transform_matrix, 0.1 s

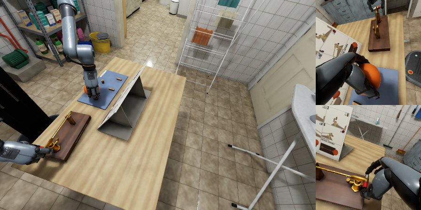R 534 -11 890, -13 32 -94, 96 29 -3, 29, tips 16 14 124, 26 75 125, 6 44 65, -13 42 58. L 375 340 891, -35 7 -94, -81 48 34, 83, tips 17 2 125, 28 -96 125, 6 -100 124, -17 -95 121. Base. Camera 978 66 1510, -27 56 -78, 81 57 13
right matrix: -0.265 0.955 -0.129 0.534 0.899 0.294 0.324 -0.011 0.347 -0.030 -0.937 0.890; gripper: 0.029; thumb: 0.016 0.014 0.124; index: 0.026 0.075 0.125; middle: 0.006 0.044 0.065; ring: -0.013 0.042 0.058
left matrix: -0.469 -0.812 -0.347 0.375 -0.876 0.477 0.067 0.340 0.111 0.335 -0.936 0.891; gripper: 0.083; thumb: 0.017 0.002 0.125; index: 0.028 -0.096 0.125; middle: 0.006 -0.100 0.124; ring: -0.017 -0.095 0.121
base: 0.000 0.000 0.000

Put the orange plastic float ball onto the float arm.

right matrix: -0.267 0.956 -0.125 0.535 0.901 0.293 0.319 -0.009 0.342 -0.028 -0.939 0.890; gripper: 0.033; thumb: 0.017 0.013 0.124; index: 0.027 0.079 0.125; middle: 0.006 0.045 0.071; ring: -0.014 0.042 0.063
left matrix: -0.279 -0.881 -0.381 0.378 -0.931 0.345 -0.118 0.337 0.236 0.322 -0.917 0.895; gripper: 0.069; thumb: 0.017 -0.005 0.126; index: 0.028 -0.094 0.126; middle: 0.006 -0.096 0.124
base: 0.000 0.000 0.001
